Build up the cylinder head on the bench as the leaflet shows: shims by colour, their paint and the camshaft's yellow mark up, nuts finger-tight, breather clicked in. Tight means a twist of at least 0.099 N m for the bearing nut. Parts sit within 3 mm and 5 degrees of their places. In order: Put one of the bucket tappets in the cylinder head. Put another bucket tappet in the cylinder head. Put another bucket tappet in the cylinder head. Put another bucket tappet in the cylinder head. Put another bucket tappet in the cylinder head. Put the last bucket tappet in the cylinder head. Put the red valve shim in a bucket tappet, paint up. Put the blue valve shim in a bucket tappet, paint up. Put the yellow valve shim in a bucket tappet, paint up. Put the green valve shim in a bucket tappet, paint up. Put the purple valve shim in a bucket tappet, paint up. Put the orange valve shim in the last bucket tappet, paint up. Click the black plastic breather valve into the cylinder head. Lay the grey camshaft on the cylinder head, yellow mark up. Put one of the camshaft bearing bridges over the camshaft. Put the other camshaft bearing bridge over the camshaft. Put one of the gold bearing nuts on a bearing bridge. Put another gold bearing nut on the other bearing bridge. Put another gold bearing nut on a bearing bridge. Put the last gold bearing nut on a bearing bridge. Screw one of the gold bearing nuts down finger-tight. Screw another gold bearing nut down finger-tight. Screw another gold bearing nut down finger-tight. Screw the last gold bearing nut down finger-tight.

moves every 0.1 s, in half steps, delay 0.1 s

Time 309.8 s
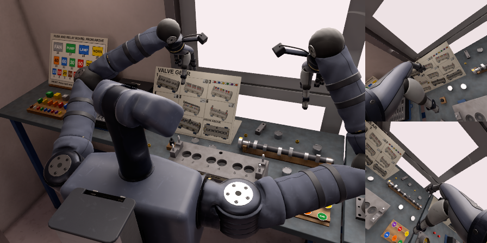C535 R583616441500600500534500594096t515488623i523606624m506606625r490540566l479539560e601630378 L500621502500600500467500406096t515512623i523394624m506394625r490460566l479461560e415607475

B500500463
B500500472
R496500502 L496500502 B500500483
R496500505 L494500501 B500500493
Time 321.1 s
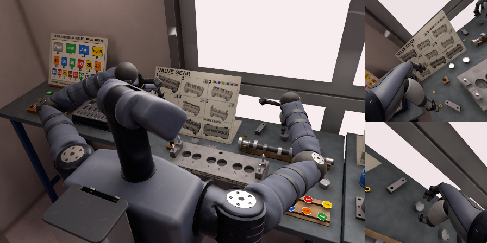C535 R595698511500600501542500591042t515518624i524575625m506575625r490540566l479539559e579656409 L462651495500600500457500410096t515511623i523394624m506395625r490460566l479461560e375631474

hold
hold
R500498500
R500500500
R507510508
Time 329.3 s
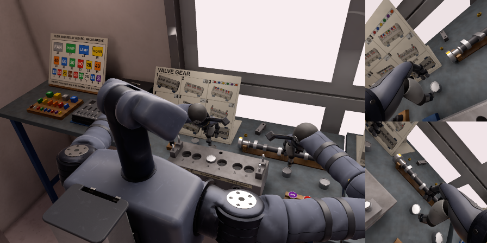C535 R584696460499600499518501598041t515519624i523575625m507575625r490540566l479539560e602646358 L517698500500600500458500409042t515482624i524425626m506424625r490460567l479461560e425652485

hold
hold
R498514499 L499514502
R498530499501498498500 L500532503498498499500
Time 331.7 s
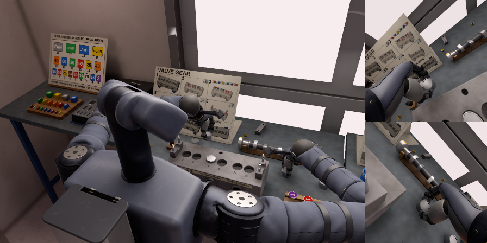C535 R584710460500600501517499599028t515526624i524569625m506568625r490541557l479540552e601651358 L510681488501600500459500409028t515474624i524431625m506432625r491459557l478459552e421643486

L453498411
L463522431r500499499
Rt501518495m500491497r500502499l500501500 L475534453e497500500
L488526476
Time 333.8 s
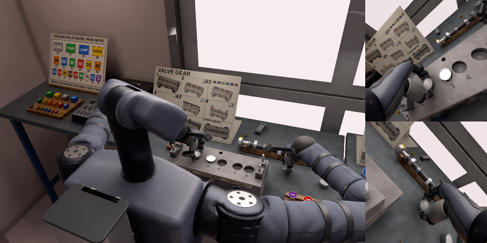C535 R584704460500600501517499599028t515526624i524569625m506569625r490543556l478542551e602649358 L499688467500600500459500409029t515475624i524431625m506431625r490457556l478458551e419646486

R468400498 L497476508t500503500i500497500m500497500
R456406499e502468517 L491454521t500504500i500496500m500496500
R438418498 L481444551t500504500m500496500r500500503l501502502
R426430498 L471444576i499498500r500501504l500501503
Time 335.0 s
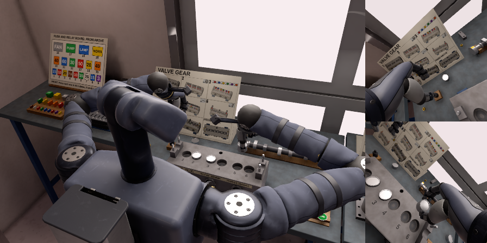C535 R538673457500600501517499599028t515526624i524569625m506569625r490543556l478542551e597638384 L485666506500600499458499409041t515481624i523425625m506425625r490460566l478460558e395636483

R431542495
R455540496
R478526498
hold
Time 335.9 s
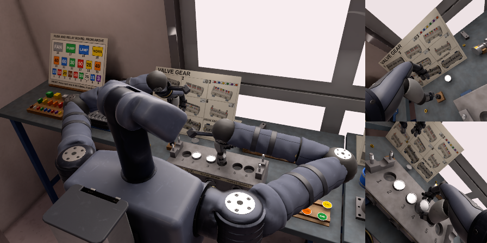C535 R522682456500600501517499599028t515526624i524569625m506569625r490543556l478542551e591643397 L484666507500600500458500409041t515481624i523425625m506425625r490460566l479460559e394636483

R501512498
R501516498501500498500
R501516498
R500516500
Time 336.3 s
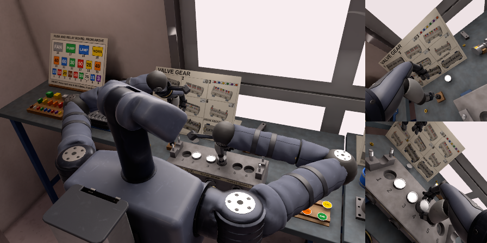C535 R522685456500600501517499599028t515526624i524569625m506569625r490543556l478542551e591644397 L484666507500600500458500409041t515481624i523425625m506425625r490460566l479460559e394636483

R500514500
R500510500
hold
hold
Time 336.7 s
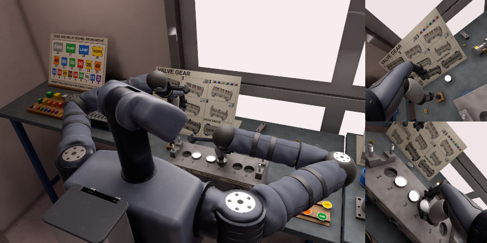C535 R522688456500600501517499599028t515526624i524569625m506569625r490543556l478542551e591646396 L484666507500600500458500409041t515481624i523425625m506425625r490460566l479460559e394636483

hold
R498500499t500509498i499495499m500496499 L518520506502506507500t500501500i500499500m500499500
Rt501500500i500499500m500499500 L536542515507512513500
Rt500499500i500502500m500501500 L550566521511518519500
R503498500i500501500 L553580523513522520500e553520510
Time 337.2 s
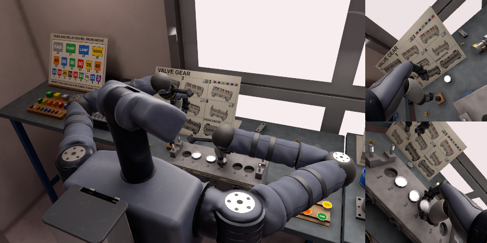C535 R522688456501600501517499599029t514525624i524569625m506569625r490543556l478542551e591646396 L488670509495600503454500411042t515481624i523425625m506425625r490460566l479460559e399637484

R507482501t500499500i500501500m500501500 L547590518514524521500
R518470506t500498500i500502500m500503500 L537592514515522519500
R546476515500502500500t500494500i500504500m500505500r500498504l501498502 L524584508510516513500
R574488525500506500500r500499503l500499503e524488453 L512566504505510506500
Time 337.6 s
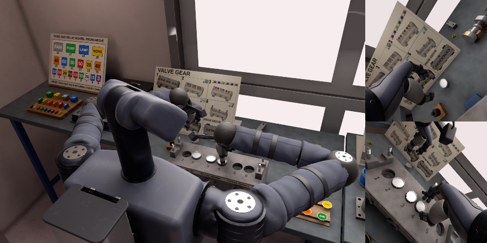C535 R524685457501600501517499599033t515523624i524571625m506571626r490543556l478542551e592644395 L497689514481597514440500420042t515482624i523424625m506424625r490460566l479460559e410643486

R592496528500508500500r500498507l501498505e524492446 L504536501503504502500
R598502530500508500500i500501500r500500504l500499504e526492444 L501510498
R601504530500508500500r500500504
R600504531500508500500r500500502l500500502
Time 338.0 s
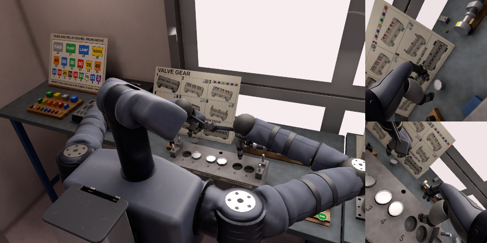C535 R542683463501600501522499598041t515518624i524575625m506575625r490541562l479540556e597642384 L499698514478596518436500423042t515482624i523424625m506424625r490460566l479460559e412647486

R598504533500508500500r500500502
R600508531500508500500l500500502
R600508531500508500500r500499501
R600510531500508500500r500499501l501500501
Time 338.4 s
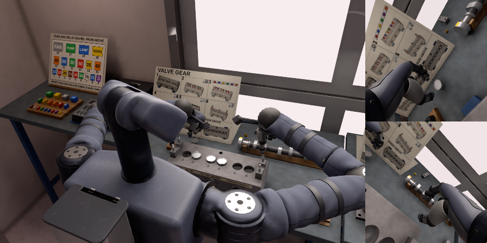C535 R564685470500600500527500596042t515518624i524575625m506575625r490541564l478540558e599643377 L499697514479596518436500423042t515482624i523424625m506424625r490460566l479460559e412647486

R598510533501508498500r500499501
R600512531501508498500e500496500
R598512530500508500500
R597512532501508498500
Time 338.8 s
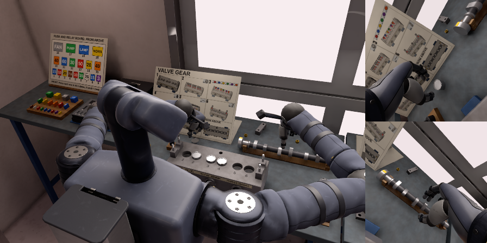C535 R586687477500600500533500594042t515518624i524575625m506575625r490540566l479540559e599643376 L499697514479596518436500423042t515482624i523424625m506424625r490460566l479460559e412647486

R597518532501508498500
R597520532500508500500
R595522531500508500500
R591526530501508498500
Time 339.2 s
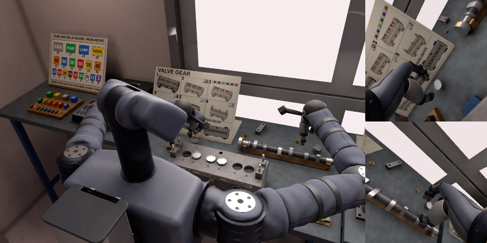C535 R607691484500600499538501592042t515518624i524575625m506575625r490540566l479540559e598644381 L499698514479596518436500423042t515482624i523424625m506424625r490460566l479460559e412647486

R573530523
R549530515501502498500
R524520508
hold
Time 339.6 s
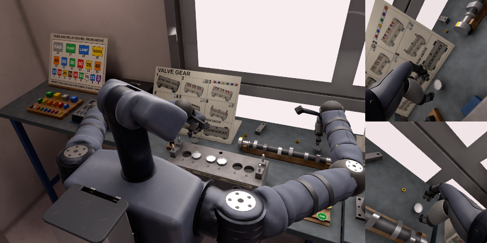C535 R623697489500600499542501591042t515518624i524575625m506575625r490540566l479540559e594647389 L499698514479596517436500423042t515482624i523424625m506424625r490460566l479460559e412647486

hold
hold
R500514500 L499516502
R500532500500502500500 L500532503500502500500
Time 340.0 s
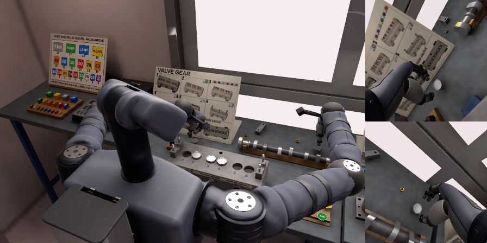C535 R624698490500600500542500591042t515518624i524575625m506575625r490540566l479540559e594648390 L499697514479596517436500423042t515482624i523424625m506424625r490460566l479460559e412647486

R499544502 L500544503
R499546502502500501500 L499546504
R498538499e496510502 L499540502e503512500
R501526498t500504500i500496500m500495500 L500526500t500496500i500504500m500504500
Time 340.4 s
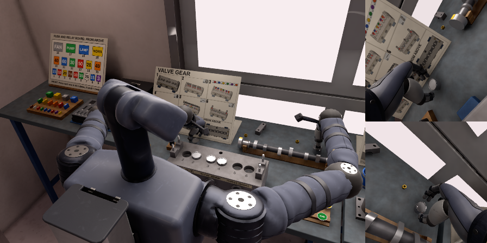C535 R624706490500600500542500591042t515518624i524575625m506575625r490540566l479540559e593652391 L499706515479596517436500423042t515482624i523424625m506424625r490460566l479460559e412651485

R500514500t500512500i500488500m500488500 L501514498t500488500i500512500m500512500
R498508499i500488500m500488500 L498506499t500488500i500512500m500512500
Rt500506500i500495500m500500499 Lt500499500i500501500m500501500
Rt501505499i499499499m500497498 Lt501493497i499502498m500500498r500500499l500500499
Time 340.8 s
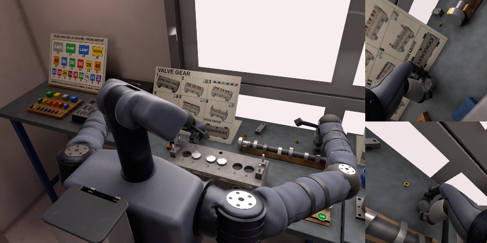C535 R624710490500600501542500591029t514523625i524567626m507568626r490540566l479540559e592652391 L499710515479596518436500423029t515476625i524432626m506432626r490460566l479460559e412652485

Rt502513496i499496498m500494497r500500498l500500498 L500502500t502484495i499505497m500504497r500500497l500500497
Rt502520494i498491497m499489496r500500497 Lt502481495i499509498m499507497
Rt502520494i498490497r500500497l500500497 Lt501483496i499510498r500500497l501500497
Rm499489497r500500497 L500498500i499511498m500509497r500500497l501499498
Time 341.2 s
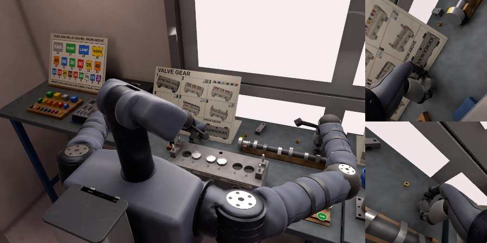C535 R624710490500600500542500591028t515525624i524568625m506568625r490540564l479540558e592652391 L499710515479596518436500423028t515474624i524430625m506431625r490460563l479460557e412652485

Rr500500497l501501498 L500498500r500500497l501499498
Rr500500497l501501498 L500498500t502483495r500500497l500500498
Rr500500497l500501498 Lr500500497l500500498
hold
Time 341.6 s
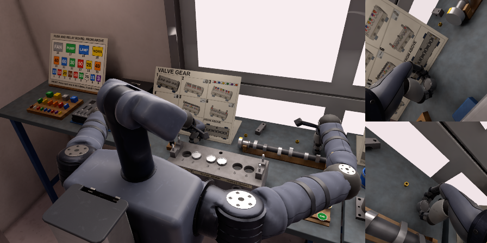C535 R624710490500600500542500591028t515525624i523567625m505567625r490540560l479540555e592652391 L499710515479596518436500423028t515474624i524431625m507432625r490460560l479460554e412652485

Rr500501498l500500498 Lr500499498l500499498
hold
Rt501520495r500501498l500501498 L500484497
L499460494r499499499l500499499
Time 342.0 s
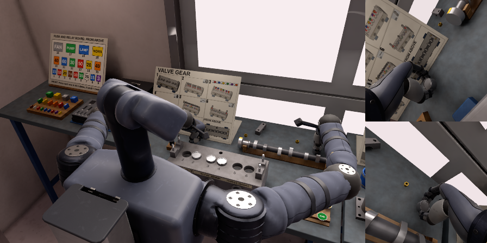C535 R624710490500600500542500591028t515525624i523567625m505567625r490541558l479541552e592652391 L499710515479596518436500423028t515474624i524431625m507432625r491459557l479459552e412652485

L496434482
Rr499502499 L493418467
L491410453r500498499e494454505
R500500500 L488412443
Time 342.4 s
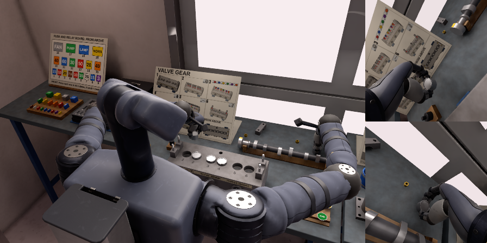C535 R624710490500600500542500591028t515525624i523567625m505567625r490542556l478542551e592652391 L498695510479596518436500423028t515474624i524431625m507432625r490458556l478458551e411647486

L486416436
L486420433
L485426428
L484432422
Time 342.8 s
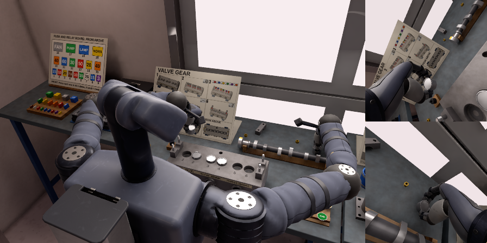C535 R624710490500600500542500591028t515525624i523567625m505567625r490543556l478542551e593653391 L495677496479596518436501423028t515474624i524431625m507432625r490457556l478458551e410638486

L484446417e514464501
L483468414e520468500
Rt500520494 L486504423e518468499
L490548441e514492501
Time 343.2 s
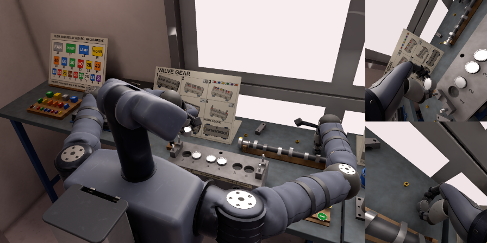C535 R624710490500600500542500591028t515525624i523567625m505567626r490543556l478542551e592652391 L491668478479596518436501424028t515474624i524431625m507432625r490457556l478458551e412631486

L491570463
L496568482
L499548494
L500520497
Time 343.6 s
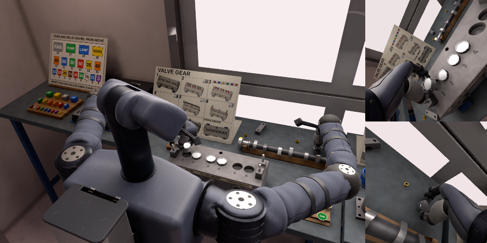C535 R624710490500600500542500591028t514525624i523567625m505567626r490543556l478542551e592652391 L490681471479596518436500423028t515474624i524431625m507432625r490457556l478458551e415634487

hold
hold
L500500500
L500504500
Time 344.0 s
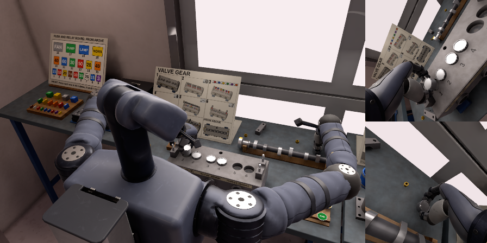C535 R624710490500600500542500591028t514525624i523567625m505567626r490543556l478542551e592652391 L490682471479596518436500423028t515474624i524431625m507432625r490457556l478458551e415635487

L500510500498500499500
L498514499
L498516499
L500516500
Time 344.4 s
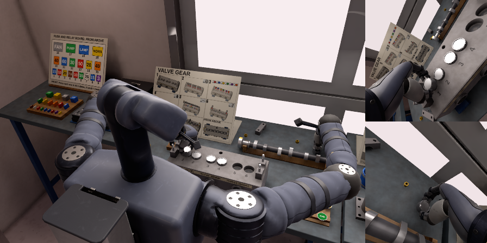C535 R624710490500600500542500591028t514525624i523567625m505567626r490543556l478542551e592652391 L490685471479596517436500423028t515474624i524431625m507432625r490457556l478458551e414637487

L500514500
L500512497
Lt505483495i498511497
hold
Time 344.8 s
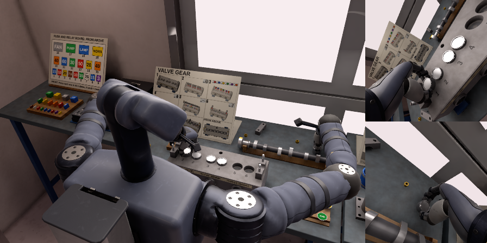C535 R624710490500600500542500591028t514525624i523567625m505567626r490543556l478542551e592652391 L490687471479596517436500423028t514474624i524431625m506431625r490457556l478458551e414638487

hold
R495472496 L500504497t503487497i498509498m500506499
R483444492 Lt501496499i500503499m500502499
R459428481 Lt500501500i500499500m500499500
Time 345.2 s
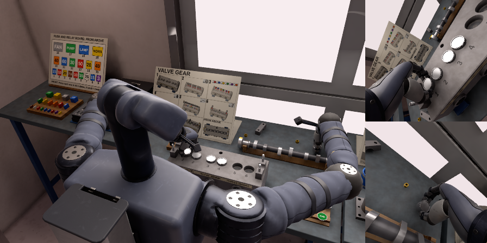C535 R623706489500600500542500591028t513525624i523567625m505567626r490543556l478542551e593652390 L490687471480596517436500423028t515474624i524431625m506432625r490457556l478458551e414639487

R434428471 L500498497t500502500i500497500m500498500
R418436465 L498478499t500502500i500496500m500497500
R411446462e517472458 L498452503t500503500i500496500m500496500
R406454458 L493430515495508496500t500503500r500501501l500501501
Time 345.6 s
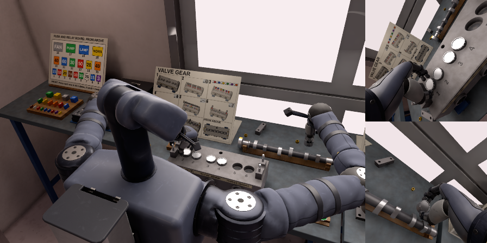C535 R608692483500600501542499591028t513525624i523567625m505567626r490543556l478542551e598646381 L490684471479596517436500423034t515477624i524428625m506429625r490457556l478458551e414638487

R403458458 L487418530492516494500t500503500r500501502l500500503
R401462459 L475422549491522493500m500499500r500502506l500501504e411468484
R399466457 L468434564489522491500r500501504l501503504
R399470457 L464448576487522490500t500501500r500503504l501502505
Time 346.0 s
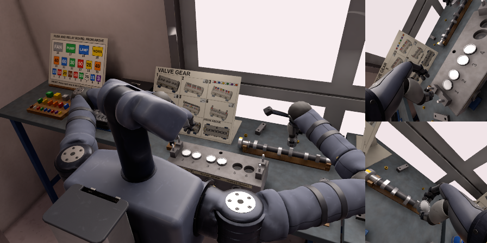C535 R588684474500600501542499591028t513525624i523567625m505567626r490543556l478542551e600642374 L486668479485598514427499432039t515480624i524425625m506426625r490459560l478459554e402631485

R400474456 L462462582487522490500r500502503
R399478457 L460476588489522491500r500501503
R399480457e497486518 L459486589489522491500l500500502
R397486456e491486531 L460500588490522490500r500500502
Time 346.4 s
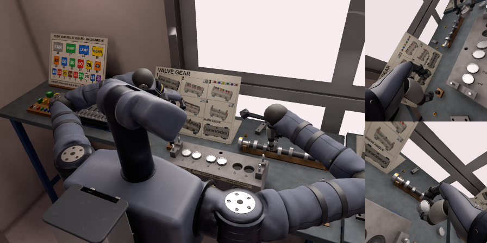C535 R566678464500600501542499591028t513525624i523567625m505568626r490543556l478542551e600640373 L478661497494600506416498445040t514480624i524425625m506426625r490461564l479461559e384632479

R396492458e491494538 L462514585492522491500r500499502
R396502458e484496551 L471526564494516495500
R402510460 L482530539497508498500
R424526467 L492524517
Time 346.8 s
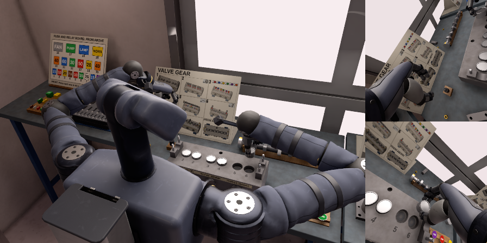C535 R544677455500600501542499591028t513525624i523567625m505568626r490543556l478542551e598638381 L471664512499600500410499457040t514481624i524425625m506426625r490460566l479461560e378636476

R452536478
R479526488
R492508497
hold
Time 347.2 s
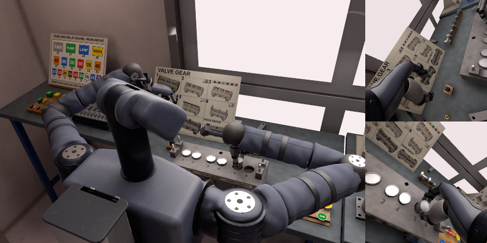C535 R535683450500600501542500591028t513525624i523567625m505568626r490543556l478542551e595641388 L471666514500600500409500458040t514481624i524425625m506426625r490460566l479461560e377637475

R500498500
hold
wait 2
R501500498
hold
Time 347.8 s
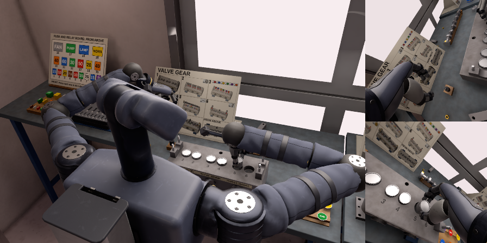C535 R535683450500600500542500591028t513525624i523567625m505568626r490543556l478542551e595641388 L471666513499600500409500457040t514481624i524425625m506426625r490460566l479461560e377637475

hold
hold
R499506502500500497500
R498514503
R496516502
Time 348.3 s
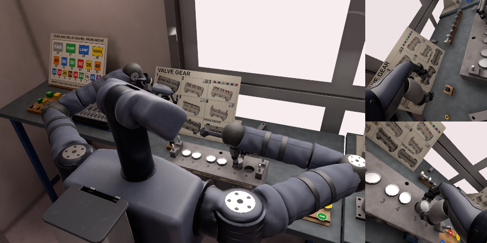C535 R535684450501600500542500591028t513525624i523567625m505568626r490543556l478542551e595642388 L471666513499600500409500457040t514481624i524425625m506426625r490460566l479461560e377637475

R500516500
R500514500
R500512500
R500506500
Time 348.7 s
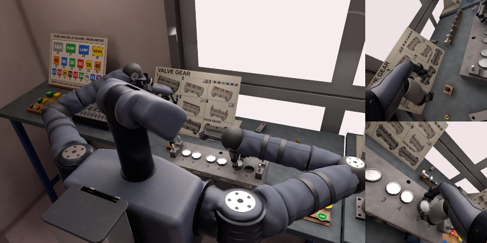C535 R535687451501600500542500591028t513525624i523567625m505567626r490543556l478542551e595644388 L471666513499600500409500457040t514481624i524425625m506426625r490460566l479461560e377637475

R500502500
L500500500
hold
Rt502515497i499493499m501492497
R500502500t501505499i500498500m500497499
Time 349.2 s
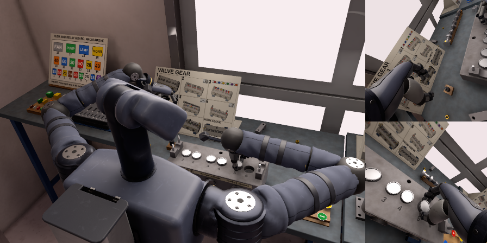C535 R535688451501600500542500591028t513525624i523567625m505567626r490543556l478542551e595644388 L471666514499600500409500457040t514481624i524425625m506426625r490460566l479461560e377637476

Rt500499500i500501500m500501500
Rt500498500i500502500m499502500
R501494498t500501500i500500499m499500500
R504472498t500499500i500501500m500501500
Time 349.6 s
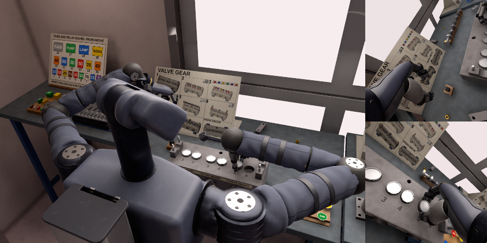C535 R535688451501600500542500591032t513522624i523569625m505569626r490543556l478542551e595644388 L471666513499600500409500457040t514481624i524425625m506426625r490460566l479461560e377637475

R511448499t500495500i500506500m500507500r500500501l500500501
R541442496498500496500t501495500m501507500r500498504l501498503
R573446493496500492500r500499503l501497504
R594462489496500492500t501499500r500498506l500499504e525472426
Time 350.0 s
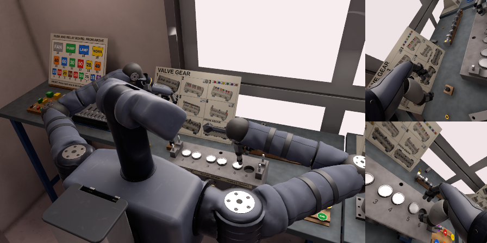C535 R541678450503600499542499591041t514519624i524574625m506575626r490541558l478541553e597640385 L471666514500600500409500457040t514481624i524425625m506426625r490460566l479461560e377637475

R603478488496500492500m500500499r500499505l500500503e522484419
R607490489495500491500r500499504l500500503e518496421
R607500489495500491500r500500502e512500426 L500500500
R607508489496500492500r500500502e508500431
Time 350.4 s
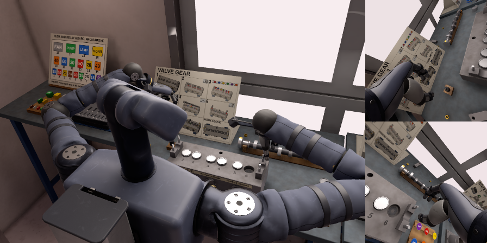C535 R564673448509599496542500591042t514518624i524575625m506576625r490540564l478540558e601636369 L471666513500600500409500457040t514481624i524425625m506426625r490460566l479461560e377637476

R605514488497500490500l501500501
R604520489496500489500
R601526490496500489500l501500501
R601534490497500490500
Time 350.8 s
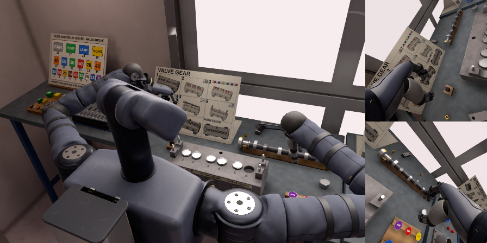C535 R587677446516598492542500591042t514518624i524575625m506576625r490540566l479539559e602637355 L471666513500600500409500457040t514481624i524425625m506426625r490460566l479461560e377637476

R597544489496500492500
R589556490496500489500
R576566493497502490500
R551566496498500493500
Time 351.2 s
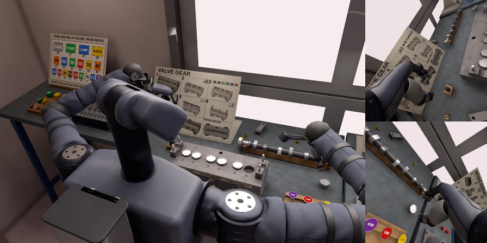C535 R608688443523597489542500591042t514518624i524575625m506576625r490540566l479539559e602640347 L471666513499600500409500457040t514481624i524425625m506426625r490460566l479461560e377637476

R527558498498500496500
R508534499
R501512498
hold
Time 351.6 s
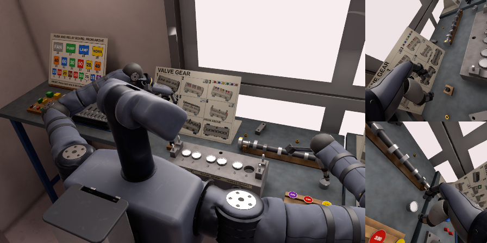C535 R613697443525596488542501591042t514518624i524575625m506576625r490540566l479539559e602642347 L471666514499600500409500457040t514481624i524425625m506426625r490460566l479461560e377637476

hold
hold
hold
R500514500
R497530500e500502503
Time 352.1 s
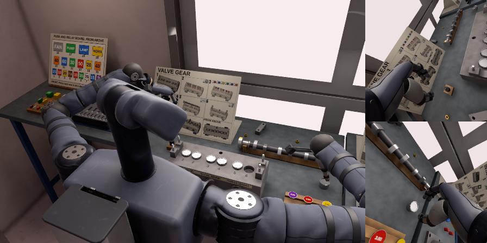C535 R613698443525596488542500591042t514518624i524575625m506576625r490540566l479539559e602642347 L471666513499600500409500457040t514481624i524425625m506426625r490460566l479461560e377637476

R497542500e500506503
R500546500501500498500e500506503
R498540499e500508500
R499526502t501504500i500496500m500497500
